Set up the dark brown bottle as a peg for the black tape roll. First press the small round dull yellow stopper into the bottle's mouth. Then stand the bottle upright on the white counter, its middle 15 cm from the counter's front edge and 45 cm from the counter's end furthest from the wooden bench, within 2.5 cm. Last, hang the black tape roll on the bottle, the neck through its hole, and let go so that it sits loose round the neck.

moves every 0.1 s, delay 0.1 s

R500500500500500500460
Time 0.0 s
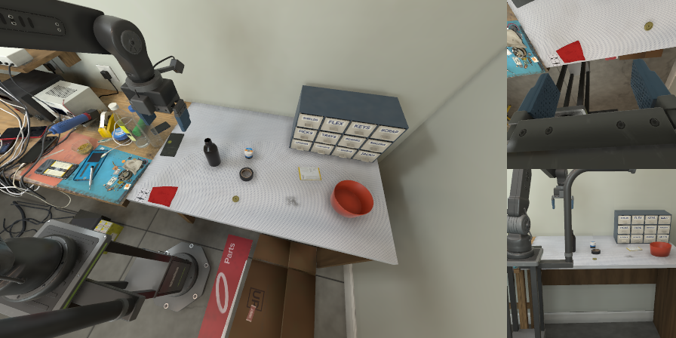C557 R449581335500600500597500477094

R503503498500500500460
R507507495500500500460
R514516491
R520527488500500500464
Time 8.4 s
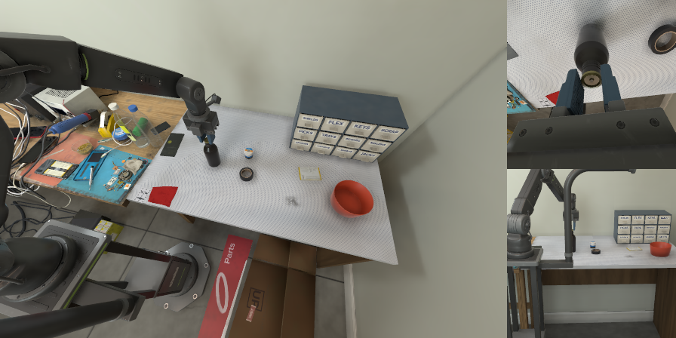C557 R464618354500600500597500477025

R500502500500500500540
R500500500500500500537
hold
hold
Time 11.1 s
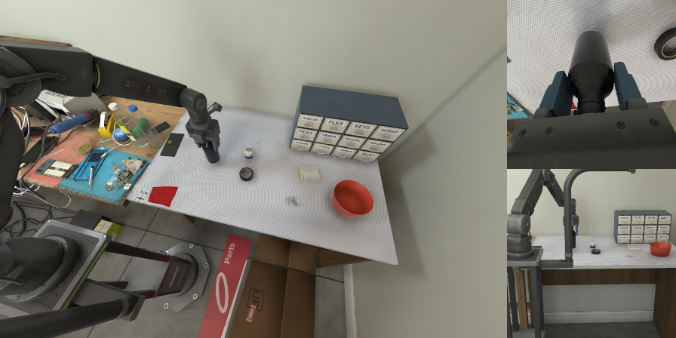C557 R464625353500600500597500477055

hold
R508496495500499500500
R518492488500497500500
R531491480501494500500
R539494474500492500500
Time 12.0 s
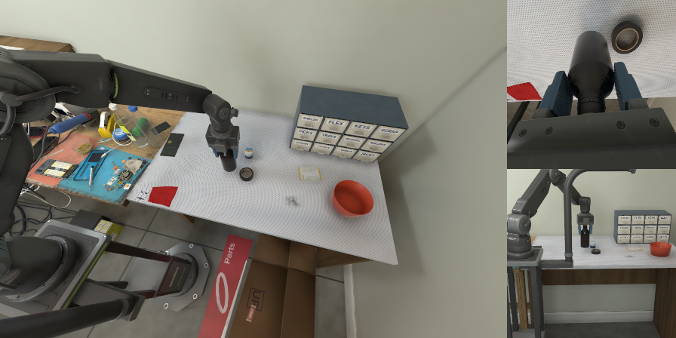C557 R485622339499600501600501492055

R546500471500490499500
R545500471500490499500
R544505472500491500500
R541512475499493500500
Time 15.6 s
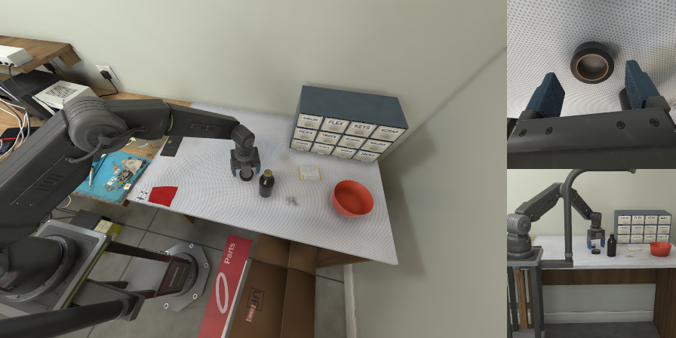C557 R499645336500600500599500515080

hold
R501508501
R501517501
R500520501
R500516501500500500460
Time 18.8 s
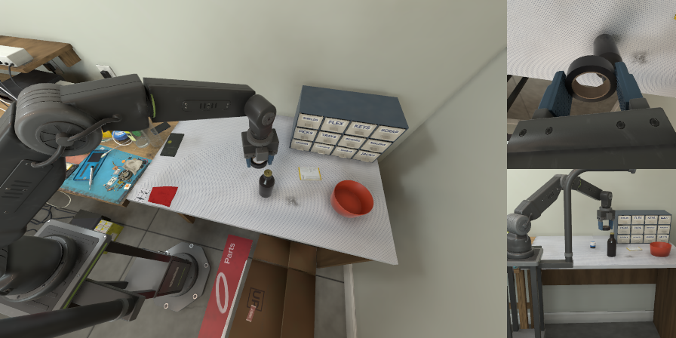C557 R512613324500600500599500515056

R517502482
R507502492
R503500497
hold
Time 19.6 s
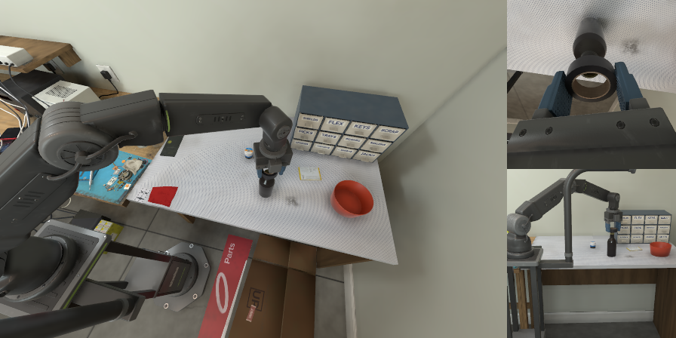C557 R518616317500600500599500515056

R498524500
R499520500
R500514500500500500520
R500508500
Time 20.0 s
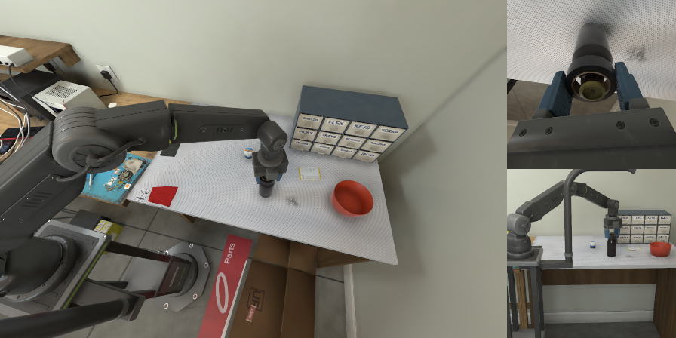C557 R518625317500600500599500515056

hold
hold
hold
hold
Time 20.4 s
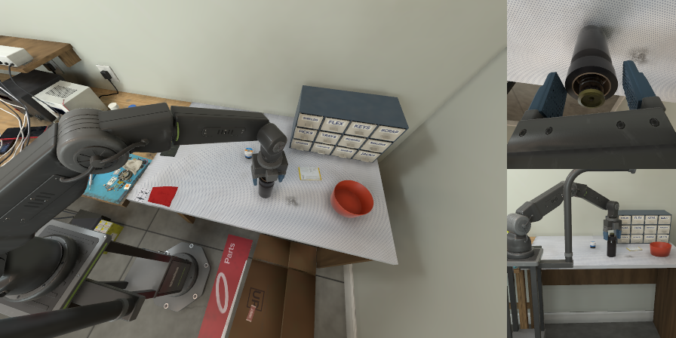C557 R518626317500600500599500515076

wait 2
R501489500500500500518
R501478499
R501464496
R501458492
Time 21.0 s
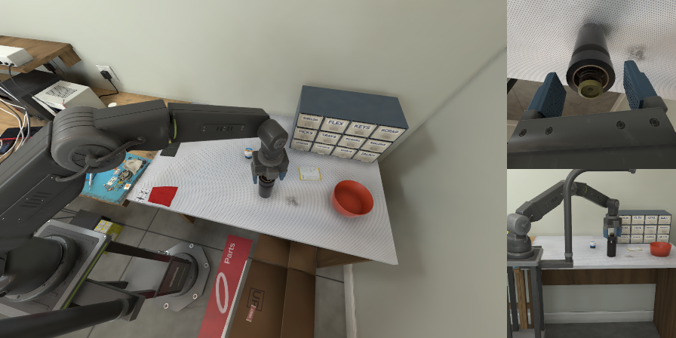C557 R518622317500600500599500515076

R503460484
R505470477
R504482477
R501491483
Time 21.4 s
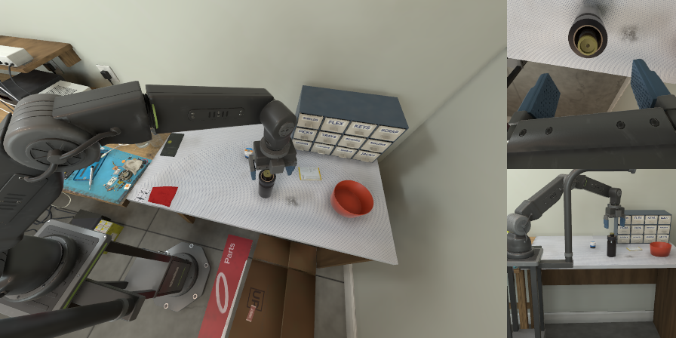C557 R519606311500600500599500515094

R500497490
hold
hold
hold
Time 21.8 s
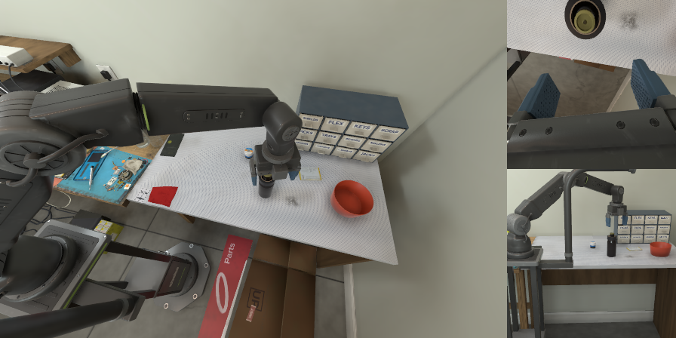C557 R519604306500600500599500515094

hold
hold
hold
hold
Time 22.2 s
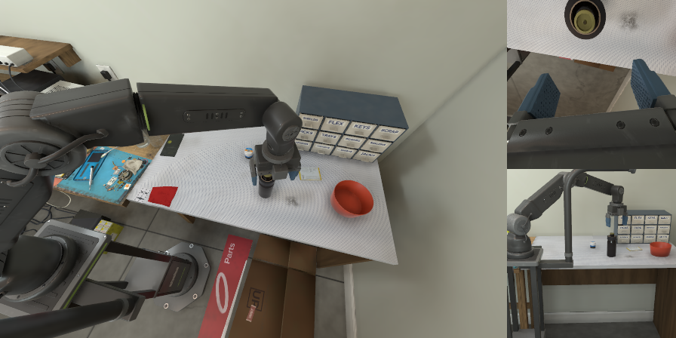C557 R519604306500600500599500515094

hold
hold
hold
hold
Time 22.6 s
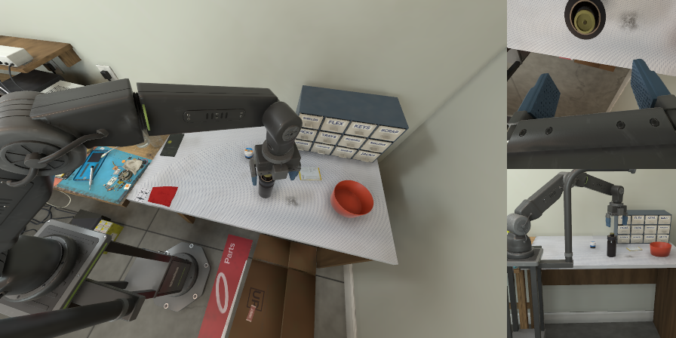C557 R519604306500600500599500515094

done
